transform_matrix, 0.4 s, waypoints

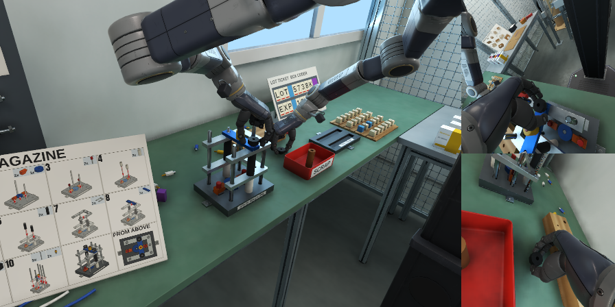R 494 -285 16, 0 0 -100, 53 85 0, 23, tips 14 28 124, 24 66 125, 6 65 125, -10 41 56, -22 41 51. L 383 -1 199, 0 0 -100, 66 76 1, 36, tips 15 -21 125, 24 -72 125, 6 -71 125, -10 -42 59, -22 -40 53. Base. Camera -126 557 608, 62 -58 -52, -66 -75 5
right matrix: -0.847 0.532 0.000 0.494 0.532 0.847 0.004 -0.285 0.002 0.003 -1.000 0.016; gripper: 0.023; thumb: 0.014 0.028 0.124; index: 0.024 0.066 0.125; middle: 0.006 0.065 0.125; ring: -0.010 0.041 0.056; little: -0.022 0.041 0.051
left matrix: -0.756 0.655 0.004 0.383 0.655 0.755 0.005 -0.001 0.000 0.006 -1.000 0.199; gripper: 0.036; thumb: 0.015 -0.021 0.125; index: 0.024 -0.072 0.125; middle: 0.006 -0.071 0.125; ring: -0.010 -0.042 0.059; little: -0.022 -0.040 0.053
base: 0.000 0.000 0.000

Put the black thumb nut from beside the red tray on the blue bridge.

right gripper: 0.007; thumb: 0.017 0.045 0.119; index: 0.022 0.056 0.123; middle: 0.006 0.059 0.122; ring: -0.010 0.043 0.056; little: -0.021 0.041 0.051
left matrix: -0.999 -0.036 -0.002 0.382 -0.036 0.999 0.002 0.000 0.002 0.002 -1.000 0.199; middle: 0.006 -0.072 0.125; ring: -0.010 -0.041 0.065; little: -0.022 -0.040 0.058
